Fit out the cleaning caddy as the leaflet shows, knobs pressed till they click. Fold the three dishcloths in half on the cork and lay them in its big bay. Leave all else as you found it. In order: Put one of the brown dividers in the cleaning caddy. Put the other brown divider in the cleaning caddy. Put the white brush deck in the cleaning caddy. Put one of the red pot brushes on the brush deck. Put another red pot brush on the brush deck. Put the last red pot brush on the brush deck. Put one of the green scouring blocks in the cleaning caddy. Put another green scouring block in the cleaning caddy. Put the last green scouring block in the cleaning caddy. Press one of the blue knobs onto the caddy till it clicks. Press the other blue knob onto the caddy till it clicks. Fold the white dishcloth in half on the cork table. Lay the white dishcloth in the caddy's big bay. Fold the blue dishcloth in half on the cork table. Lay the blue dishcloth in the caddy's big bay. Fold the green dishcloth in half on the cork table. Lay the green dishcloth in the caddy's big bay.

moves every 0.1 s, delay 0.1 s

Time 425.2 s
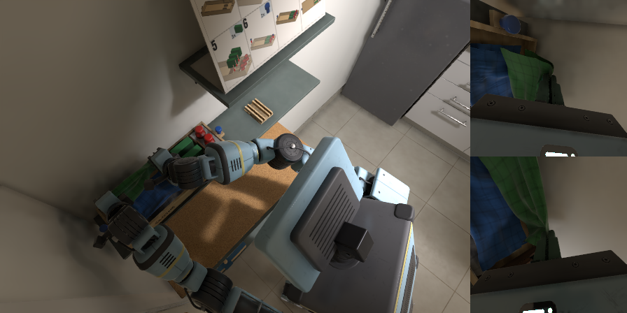C563 R423691342429557542459419542002e530684346 L393690313436559550459419542002e475709249

R497500503 L496501504
R497500504 L496500505
R497500503 L496499505501500501500
R497500503 L496500505
R497501503 L495500504
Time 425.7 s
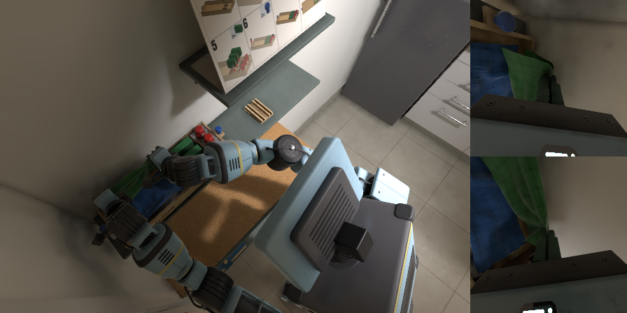C563 R422691344429557542459419542002e529685345 L391691315436558550459419541002e476706250

R497501504 L496500505
R497500504 L496500505
R497500504501500500500 L496501505
R497501503 L496500504501500501500
R498502501 L497502503
